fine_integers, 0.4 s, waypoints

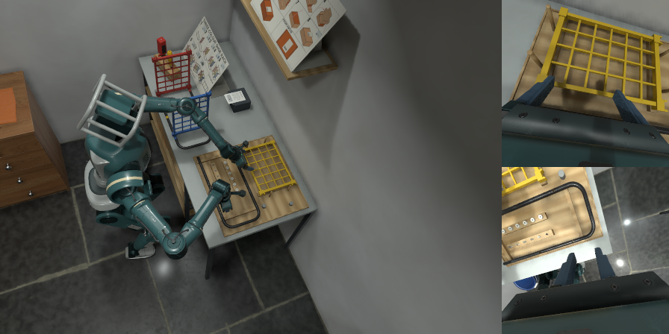R 448 -305 246, 17 1 -98, 4 -100 0, 36. L 661 6 76, 64 9 -76, 13 -99 0, 110. Base. Camera 153 -960 1854, 25 45 -86, 95 -26 14
44844,-30542,24585,-31256,-574,-2757,3556,66100,571,7589,-29003,-1875,-10646,10963,0,0,0

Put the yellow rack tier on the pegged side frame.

44845,-30554,24570,-31255,-573,-2753,3556,69227,702,3459,-28988,-1861,-10573,11000,10,-4,-3
